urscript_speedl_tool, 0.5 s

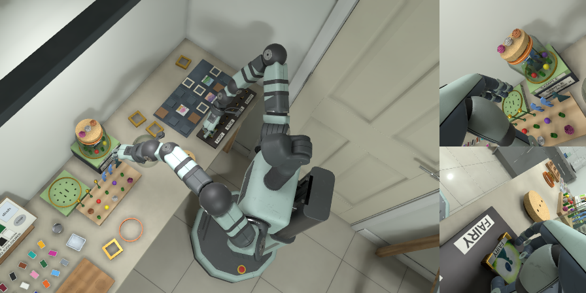R 164 1506 716, 0 100 0, -56 0 -83, 36, tips 13 6 94, 12 72 95, 5 37 61, -9 33 54. L -156 1259 475, 0 100 0, 96 0 -28, 81, tips 13 10 103, 18 -89 104, 3 -89 105, -11 -90 102. Base. Camera 1526, 13 91 39, 99 -14 0

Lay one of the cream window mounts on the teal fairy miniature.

speedl(in_tool([-0.072, -0.060, -0.049, 0.00, 0.00, 0.00]), a=5) # right
rq_move(143) # right
set_thumb([0.000, 0.000, 0.000]) # right
set_index([0.000, 0.000, 0.000]) # right
set_middle([0.000, 0.000, 0.000]) # right
set_ring([0.000, 0.000, 0.000]) # right
speedl(in_tool([0.000, 0.000, 0.000, 0.00, 0.00, 0.00]), a=5) # left
rq_move(0) # left
set_thumb([0.000, 0.000, 0.000]) # left
set_index([0.000, 0.000, 0.000]) # left
set_middle([0.000, 0.000, 0.000]) # left
set_ring([0.000, 0.000, 0.000]) # left
set_base([0.000, 0.000, 0.000])
